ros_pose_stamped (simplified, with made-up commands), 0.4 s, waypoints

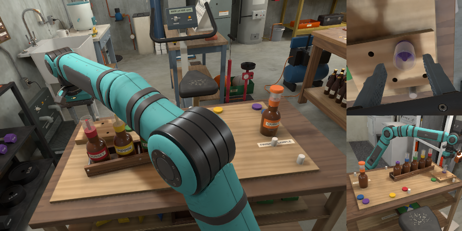R 568 673 113, 0 0 -100, -29 96 0, 52. Camera -32 202 553, 81 18 -56, 15 -98 -8
pose: {position: {x: 0.5682, y: 0.6730, z: 0.1129}, orientation: {x: -0.147, y: 0.989, z: -0.002, w: 0.002}}
gripper: {position: 0.0524}

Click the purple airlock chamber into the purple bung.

pose: {position: {x: 0.5686, y: 0.6734, z: 0.0579}, orientation: {x: -0.147, y: 0.989, z: -0.002, w: 0.003}}
